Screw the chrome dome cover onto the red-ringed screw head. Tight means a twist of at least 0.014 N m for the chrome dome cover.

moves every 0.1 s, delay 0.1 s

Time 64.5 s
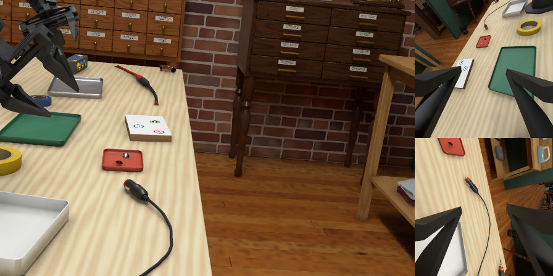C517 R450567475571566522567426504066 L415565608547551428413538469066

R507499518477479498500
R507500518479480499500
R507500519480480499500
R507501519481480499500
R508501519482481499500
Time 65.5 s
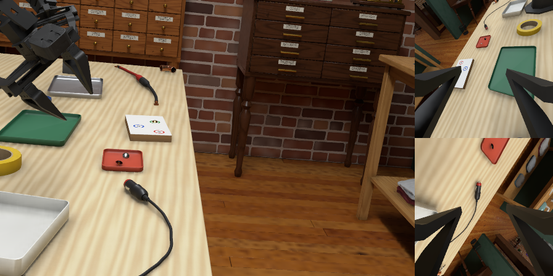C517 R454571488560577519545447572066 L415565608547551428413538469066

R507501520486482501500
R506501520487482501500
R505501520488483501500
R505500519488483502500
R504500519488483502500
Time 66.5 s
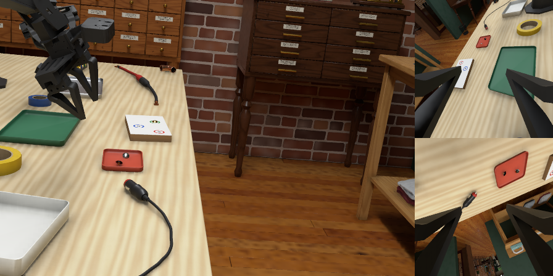C517 R457574500546587516504480598066 L415565608547551428413538469066

R505500519491482502500
R505501519491482502500
R505502520491482502500
R506502520491482503500
R506501519492482503500
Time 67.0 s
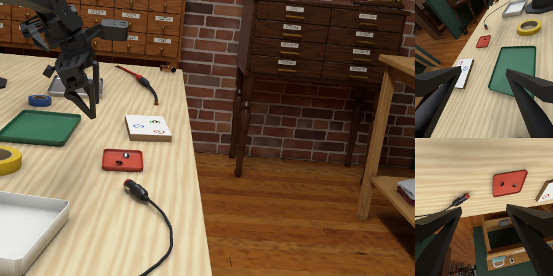C517 R458577507539591514479493598066 L415565608547551428413538469066

R506501519492482503500
R506502520493481502500
R506502520493481502500
R506502520493481502500
R506502519493481503500
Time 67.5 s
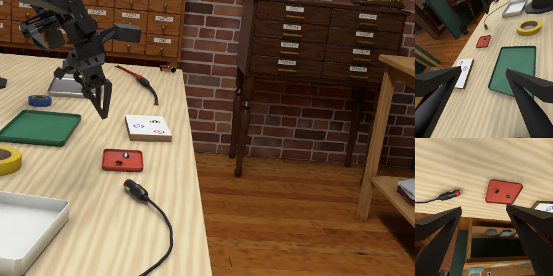C517 R460579513531594512455503589066 L415565608547551428413538469066

R506502518494481503500
R506503518494480503500
R506503518495480503500
R505502515496484502500
R504500511
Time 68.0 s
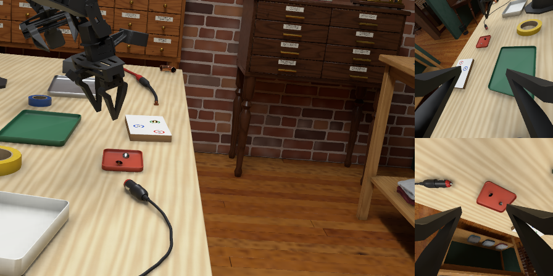C517 R461582519523597511432508573066 L415565608547551428413538469066

hold
hold
R502495505501498500500
R503497508499493500500
R504499512498487501500
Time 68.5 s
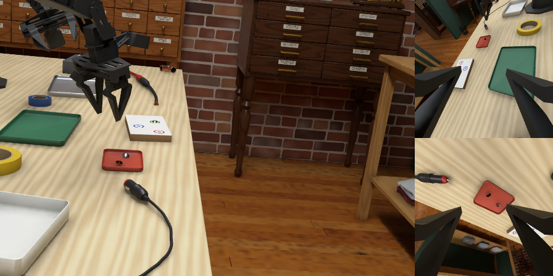C517 R462582520522597510428509569066 L415565608547551428413538469066

R504502515496483502500
R504503517496480503500
R504503518496480503500
R505504518497479503500
R505504518497479503500
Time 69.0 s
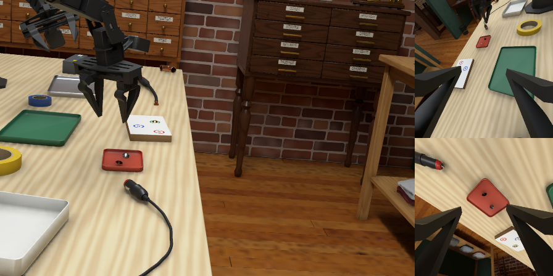C517 R463585525515598509413509548066 L415565608547551428413538469066

R505505518497479503500
R505505517497479503500
R505506517498479503489
R504506517498479503500
R504506517499479503479
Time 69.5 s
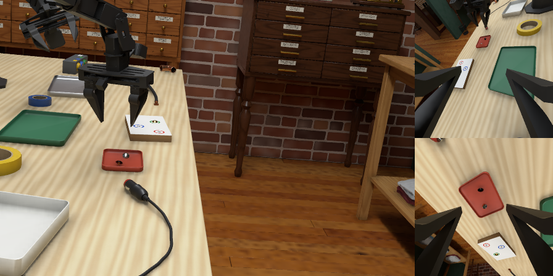C517 R465589530508599507402506519056 L415565608547551428413538469066

R504507516499479503500
R504507514499479503486
R505508513499479502500
R505508512500480502486
R505509513501484501500
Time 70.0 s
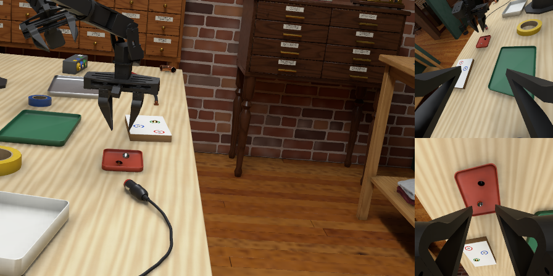C517 R466594534501600505401502490025 L415565608547551428413538469066

R505508514501489500500
R505507514502494500500
R504504513
R504502511
R503499509
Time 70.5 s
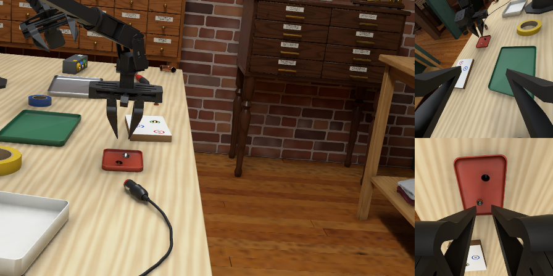C517 R467599537499600505402500480022 L415565608547551428413538469066

R503497508502499498500
hold
hold
hold
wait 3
R506504504500495499500
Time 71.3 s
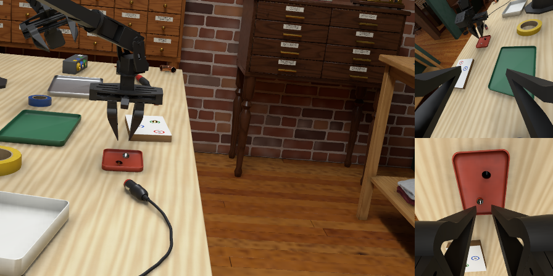C517 R467600538499600505402500480022 L415565608547551428413538469066

R509513504499491499500
R511518504498488499500
R511516504499490499500
R509509504500493499500
hold
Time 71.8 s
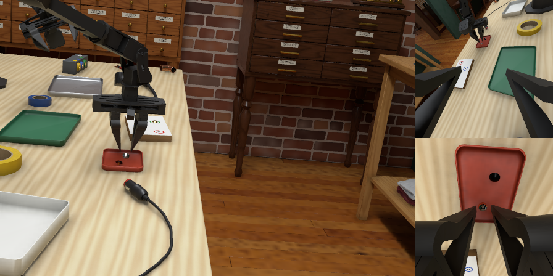C517 R469607539498600501405498468022 L415565608547551428413538469066

hold
hold
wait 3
R504496503501500499500
R503498503
R502500503
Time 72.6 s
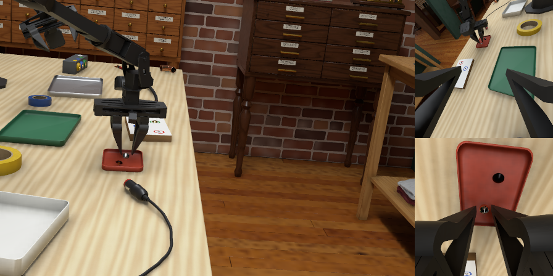C517 R469608539497600501406498467022 L415565608547551428413538469066

R502500503
R502499503501500499500
hold
R501496502
R501493502
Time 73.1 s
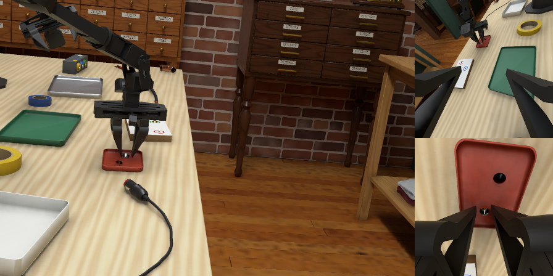C517 R469609539497600500406497467022 L415565608547551428413538469066

R501492502
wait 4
R501495503
R501497503502501500500
R501498503
hold
R502496502
R502494502501500499500
R502493502
hold
hold
hold
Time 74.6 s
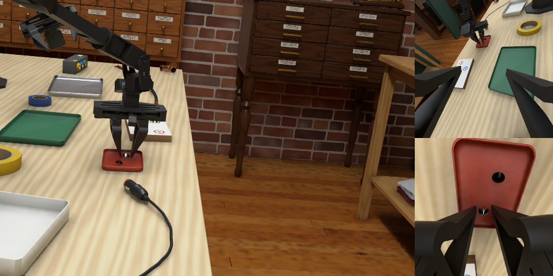C517 R468609539496600501406497467022 L415565608547551428413538469066

hold
R502493502501500499497
hold
R502493502502500499497
hold
R502493502502500498497
hold
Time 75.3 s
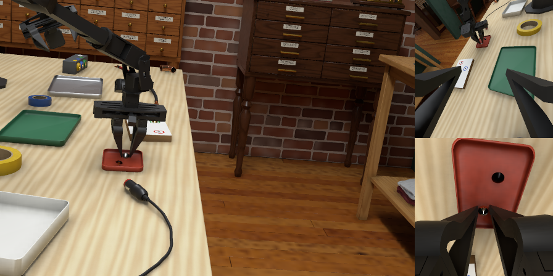C517 R468609539496600501406496467015 L415565608547551428413538469066

R502493502501500498497
hold
hold
R503484503503500497500
R505476504505500496500
R505470505506500495500
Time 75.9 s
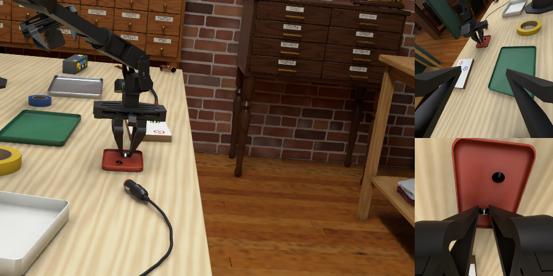C517 R468609539496600501406497467015 L415565608547551428413538469066

R505465506507499494500
R504464506507495494500
R503464506507489493500
R504461512509480490500
R506458519510471487500
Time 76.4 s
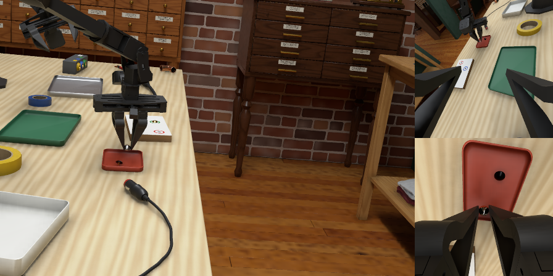C517 R469604540500600505409502458015 L415565608547551428413538469066

R509468525509465486500
R510481529507463486500
R513486533507462484500
R514489535507462483500
R514492536505462483500
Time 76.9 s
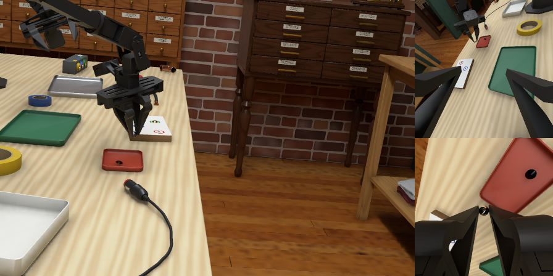C517 R472600549512598515443519420015 L415565608547551428413538469066

R514492537504462482500
R513491537503462481500
R512491537503462479500
R513491537502462478500
R513491537501462477500
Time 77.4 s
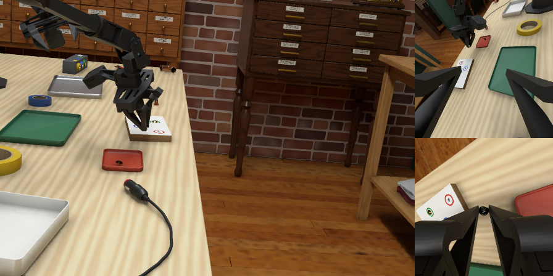C517 R476599561524593527498528404015 L415565608547551428413538469066

R513492537500462477500
R512492537498463476500
R511493538497463475500
R511493537496464474500
R509493534497468476500
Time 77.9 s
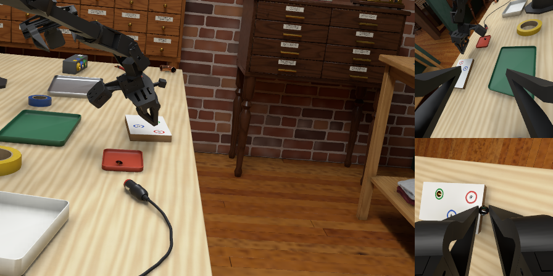C517 R480600572533587536549517414015 L415565608547551428413538469066

R508493529497474480500
R507493523498483487500
R505494516
R504493511
hold
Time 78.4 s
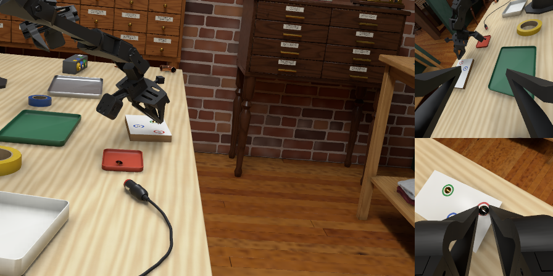C517 R482602581539582541573501431015 L415565608547551428413538469066

hold
hold
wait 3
R501495506499499497500
R502501507497500496500
R501503508496500496500
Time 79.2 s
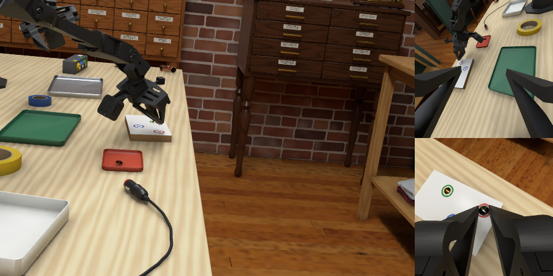C517 R483603581540583540573498431015 L415565608547551428413538469066

R501502508497500496500
hold
R502494506500500498500
hold
hold
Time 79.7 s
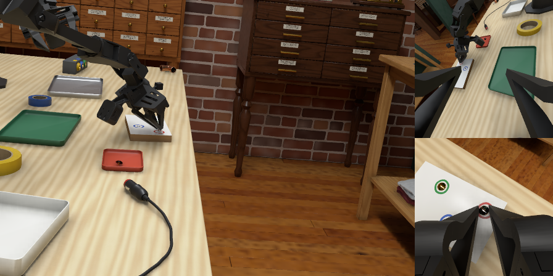C517 R483606582541584536573494431015 L415565608548551428413538469066

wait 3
R502492503501499498500
R503494503
R503498502
R502500501500499499500
R502499501
hold
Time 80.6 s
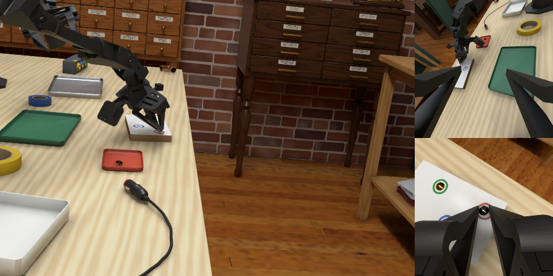C517 R483607582542583536573493432015 L415565608548551428413538469066

hold
hold
hold
R501499500
hold
hold
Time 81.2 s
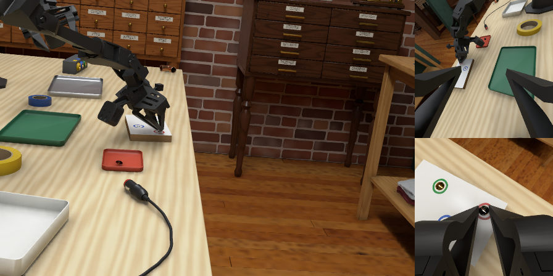C517 R483607582542583536573493432015 L415565608548551428413538469066

R502482502502500498500
R503467503504500496500
R503463504
R503466503
R502480502502500498500
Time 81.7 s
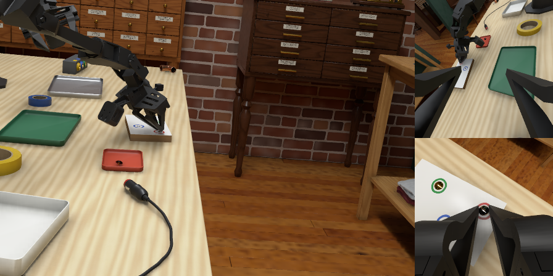C517 R483607582542584535573492432015 L415565608548551428413538469066

R502494500501500499500
R502498500500500500500
hold
R502498500
R502497500
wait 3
R502498500
R503499500
R503500500500500499500
hold
hold
R502500500
hold
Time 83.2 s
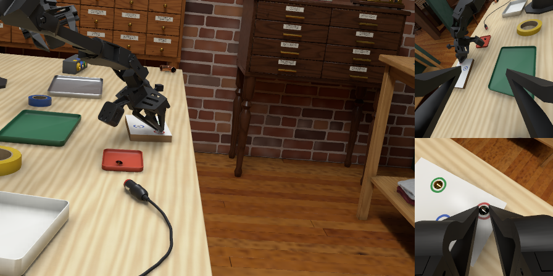C517 R483607582542584535573491433015 L415565608548551428413538469066

hold
hold
R502500500500500500503
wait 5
R501500500500500500497
hold
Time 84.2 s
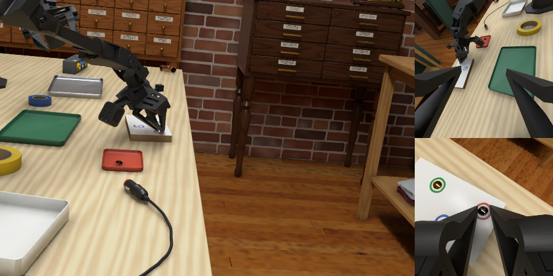C517 R484607582542584535573491433017 L415565608548551428413538469066

hold
R502500500500500500497
hold
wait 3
R502498501501508499500
R501496502502516498500
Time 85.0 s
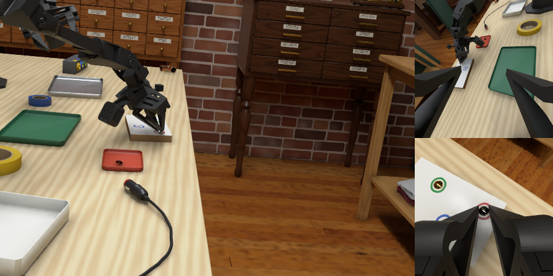C517 R483607582542584535573491433015 L415565608548551428413538469066

R499496500501525499500
R495496496499531500500
R488497490497533504500
R482496486496533508500
R480485484498527511500
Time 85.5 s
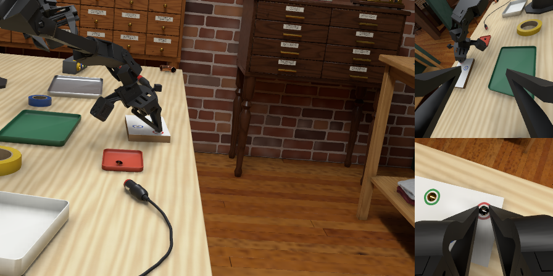C517 R482606580550585517544492410015 L415565608548551428413538469066

R480474483500522512500
R479473483501519513500
R478474482501519514500
R477476482503524515500
R478477483505530515500
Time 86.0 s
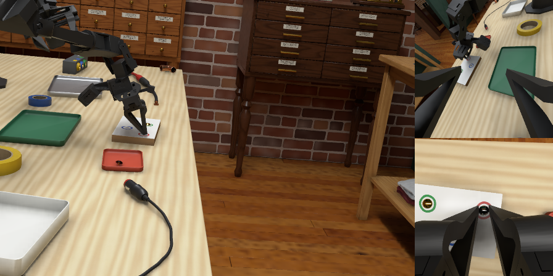C517 R473606571536593499516492402015 L415565608548551428413538469066

R478479482507539514500
R478480482509548513500
R480480484512556511500
R482480486514562508500
R486479490514565504500
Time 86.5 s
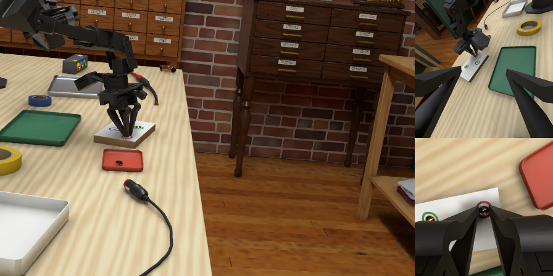C517 R464606564514599491456498410015 L415565608548551428413538469066

R490479494513566500500
R495478499511565497500
R498480501510565496500
R499487501508567495500
R499495500506570495500
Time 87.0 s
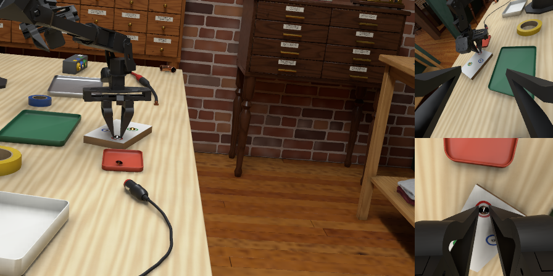C517 R461607561507600493402505482015 L415565608548551428413538469066

R499497500505572495500
R499497501505573495500
R499497501505573495500
R498498501505573495500
R498498502506573495500
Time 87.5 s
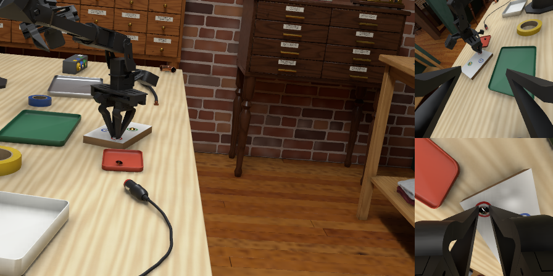C517 R461606560507599492435510575015 L415565608548551428413538469066

R498498502506574495500
R498497502506574495500
R497497502506574495500
R497497502506574495500
R497497502506574495500
